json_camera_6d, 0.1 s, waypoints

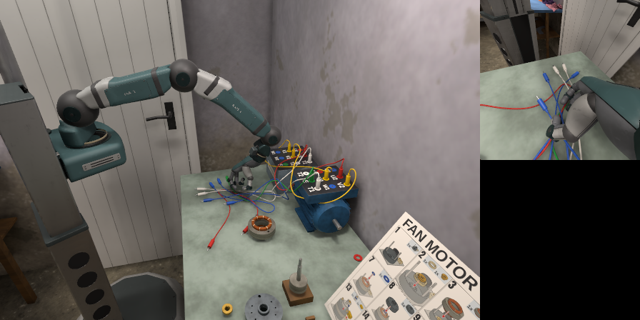R -1 116 1055, -7 100 -4, -76 -2 65, 16, tips 17 25 107, 17 69 107, 6 44 74. Base. Camera 657, -3 -87 -49
{"arm": {"position": [-0.001, 0.116, 1.055], "rotation": [-0.651, -0.078, -0.755, -0.756, -0.025, 0.654], "gripper": 0.016, "thumb": [0.017, 0.025, 0.107], "index": [0.017, 0.069, 0.107], "middle": [0.006, 0.044, 0.074]}, "base": [0.000, 0.000, 0.000]}

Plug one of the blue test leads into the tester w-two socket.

{"arm": {"position": [-0.009, 0.128, 1.057], "rotation": [-0.537, -0.034, -0.843, -0.839, -0.086, 0.538], "gripper": 0.017, "thumb": [0.017, 0.025, 0.107], "index": [0.017, 0.070, 0.108], "middle": [0.006, 0.044, 0.074]}, "base": [0.000, 0.000, 0.001]}
